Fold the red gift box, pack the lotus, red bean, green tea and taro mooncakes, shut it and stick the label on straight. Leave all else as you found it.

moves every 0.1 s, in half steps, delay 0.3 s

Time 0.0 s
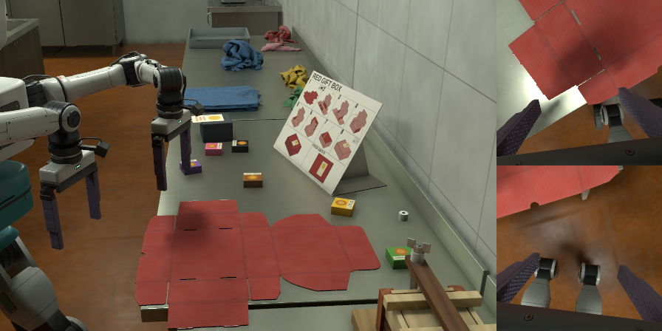C523 R403659528500600500465500406128e367581463 L449658595500600500465500406128e416600662

hold
R500496500 L500494500
R500482500e500482500 L500482500e500482500
R500466500e500464500 L500466500e500464500
R500454500e500456500 L500454500e500456500
R500448500e498454501 L500448500e500456500
R500454500e498458501 L500454500e500458500
R500462500e500462500 L500462500e500462500
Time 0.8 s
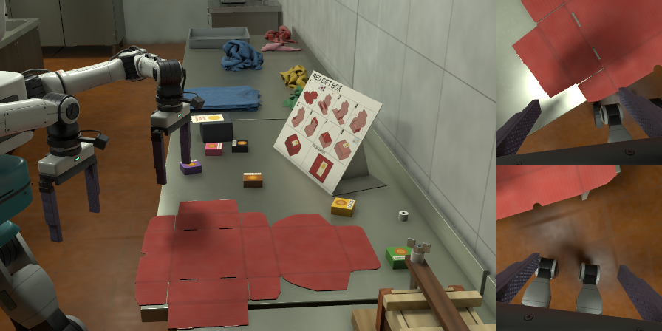C523 R403653528500600500465500406128e367577463 L449652595500600500465500406128e416596662

R500464500e500462500 L500464500e500462500
R500462500e500462500 L500462500e500462500
R500470500e502466499 L500470500e500466500
R500484500e504478498 L500486500e501476502
Re503492501
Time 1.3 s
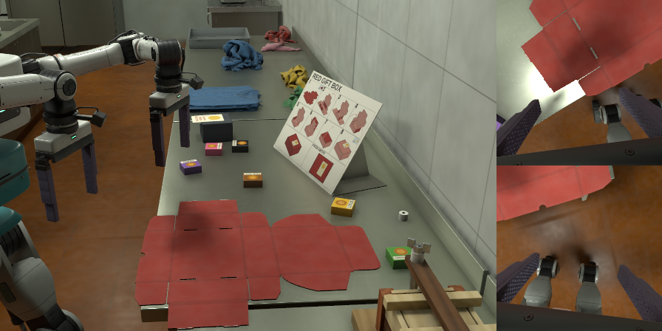C523 R403641528500600500465500406128e366566463 L450640595500600500465500406128e416585662

hold
hold
hold
hold
B507500500
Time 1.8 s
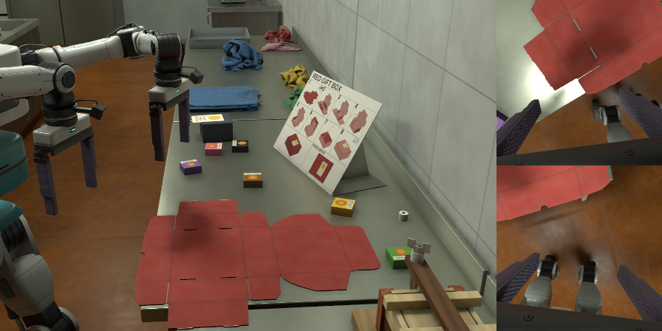C523 R403638528500600500465500406128e367561463 L450637595500600500465500406128e416580662

B522500500
B536500499
B542500499
B537500500
B523500500
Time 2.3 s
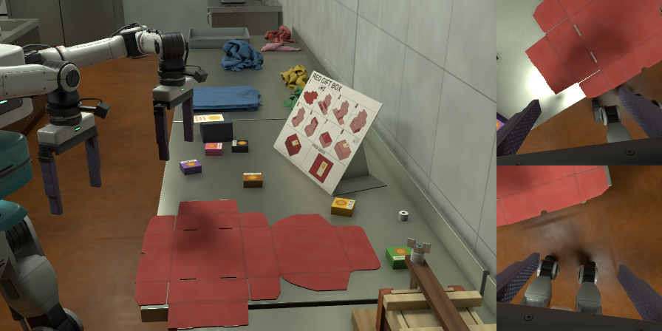C523 R408638526501600500465500406128e370561462 L455636593500600500465500406128e420580661

B507500503
B501500514
B502500529
R503500503 L501500502 B506500545
B509501557
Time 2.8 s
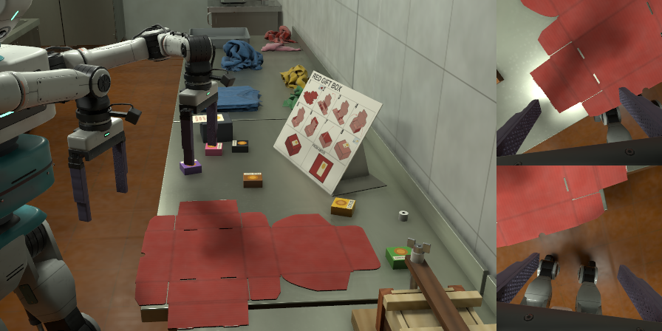C523 R422638522500600500465500406128e385561456 L468637589500600500466500406128e435580655

R501500502 L499500503 B511501564
B512500567
L501500502 B512500567
B511501562
L500500500 B509501553
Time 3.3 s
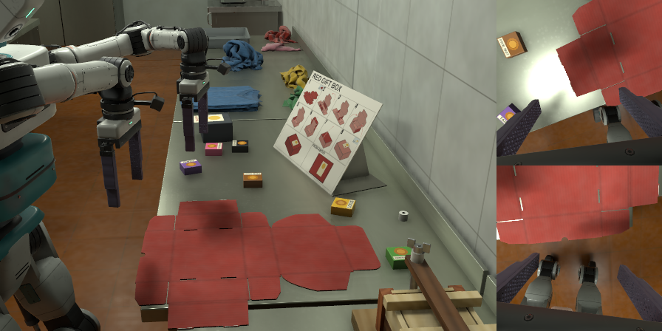C523 R432638539500600500485500401128e407561466 L463637614500600500485500401128e420580670

B506500540
B504500525
hold
R499500498 L501500497
hold
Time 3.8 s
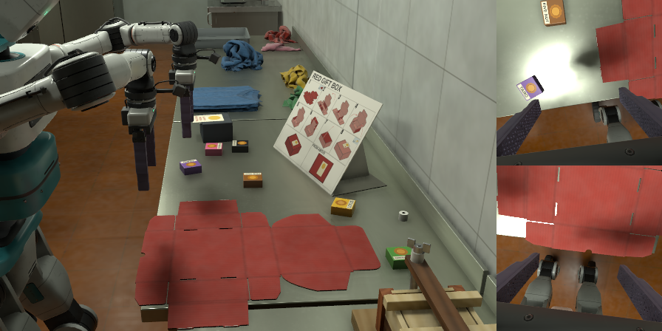C523 R439638556500600500504500400128e431561482 L456637636500600500504500400128e399580685

hold
hold
hold
L500498494500502500500
L502492473499512498500e509488492
L503484440497528497500e522472480
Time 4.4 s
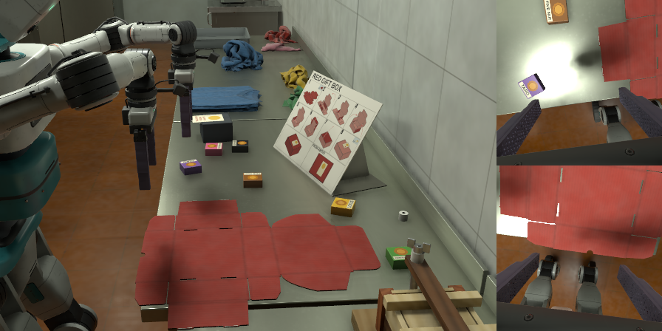C523 R440638557500600500505500400128e432561483 L455637637500600500506500400128e398580685

L498476408497542497500e532452467
L488474390498552496500e535434455
L477474390500556496500e531424446
L470478404503554497500e522420443
L468484424504546500500e513424443
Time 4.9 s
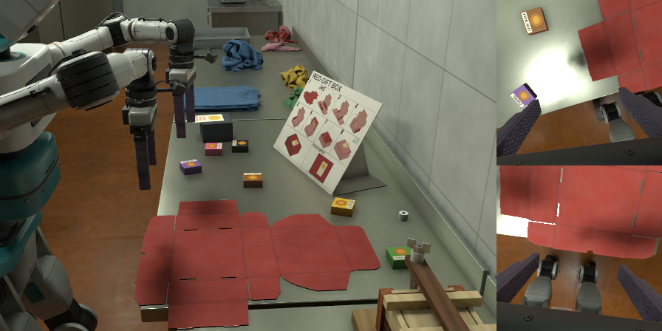C523 R440638557500600500505500400128e432561483 L455634625501600498486498401128e403574681

L471492447504534500500e504438453
L480496469504522500500e499458468
L490498487502510499500e498480486
Le499496498
hold
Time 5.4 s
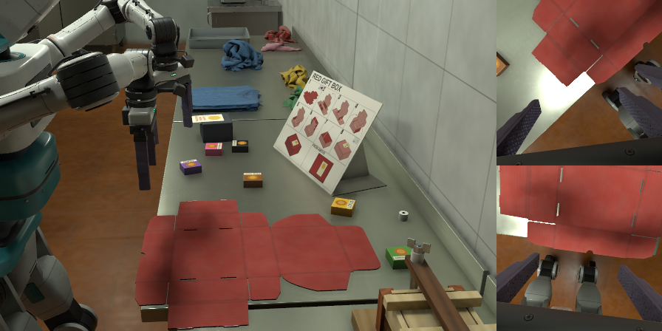C523 R440638557500600500505500400128e432561483 L447629602503600501444502417128e408554666

hold
hold
R520518491500500500497 L497520482500510500491
R542536482500500500493 L493540462500522500478
R563550474 L487556445502530499500
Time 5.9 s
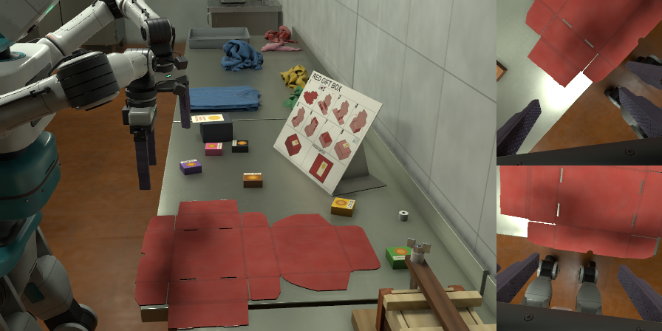C523 R440638557500600500505500400128e432561483 L446629600503600502440503420128e408551664

R573558471500500500488 L486566436502532499475e540514451
R576562468 L485570435500534500500e542518445
R576562468499500498496 L486568436499536498487
R576562470 L486568436501536497500
R576564470502498499495 L484568435502534499486
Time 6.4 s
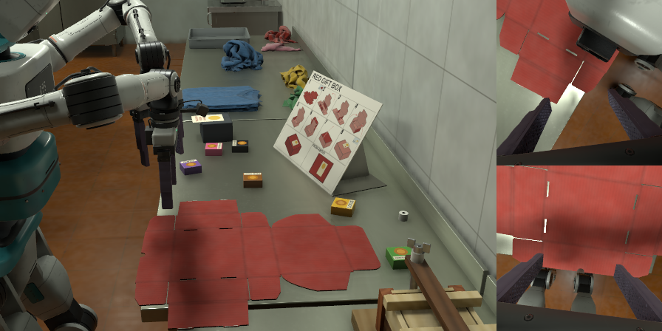C523 R454650552499600500506500400116e434568481 L443642587504600502423504437093e415554655

R576564470 L485568435500534500500
R574562469499500498497 L485568435499536498487e529536436
R563552475 L486568436499536498500e524536429
R551538481 L486566436499534498491
R528520490 L487558445499530498500
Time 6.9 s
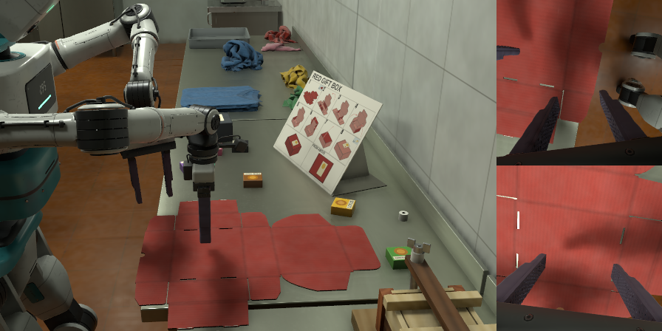C523 R475668543499600500506500400104e437581480 L439661569505600502406505466056e427563638

R508506499 L490546456499524498500
L494526474499512498500
hold
hold
hold
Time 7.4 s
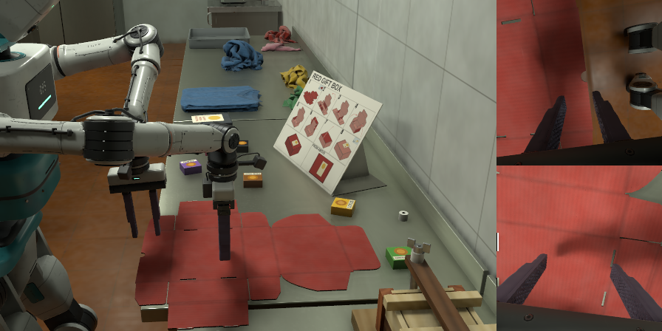C523 R484675539500600500506500400104e438587484 L436677554507600501400507493044e432574621

hold
R502526499 L500516500
R502550499 L502532499
R502552499 L502538499
R500540500 L502532499
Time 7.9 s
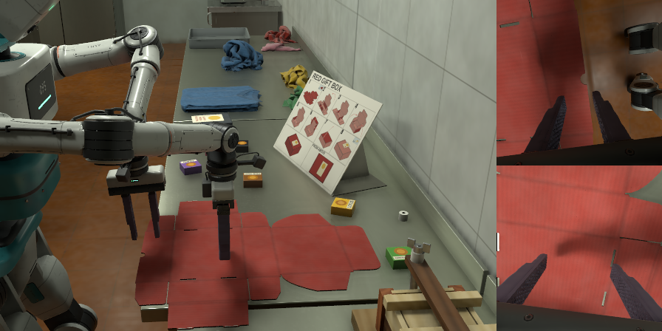C523 R484675539500600500506500400104e438587484 L436677554507600500400507493044e432574620

R494540500 L500520500
R489540500e497512499
R488536498
R488538498
hold
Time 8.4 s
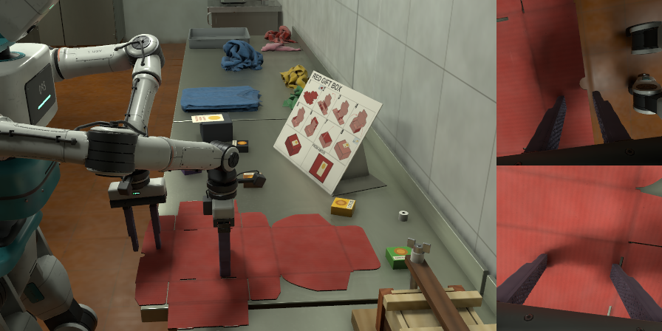C523 R484686539501600500506500400104e438593485 L436685554507600501400507493044e433580618

hold
hold
hold
L504500500
L506500500
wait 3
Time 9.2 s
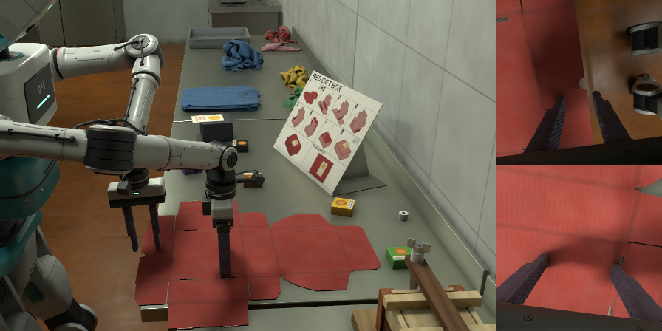C523 R484686539501600500506500400104e438592485 L436685554507600500400507493044e433580618

L503508501
L506514500
L522510500
L533506501e500502500
L528504504
L525500502
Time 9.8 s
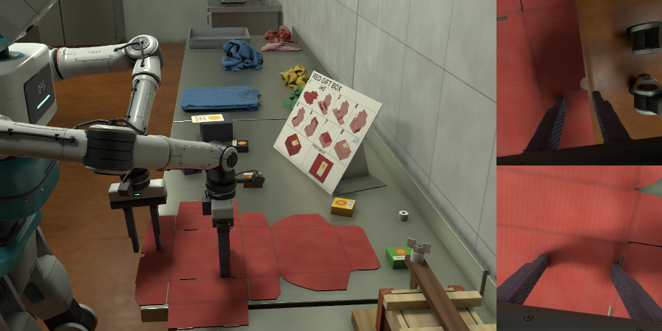C523 R484686539501600500506500400104e438592485 L436686554507600501401507493043e433581618

L525496502501500493500
L520490502500500485500
L520480500501500476500
L522470501502498469497
L527462502502498464500
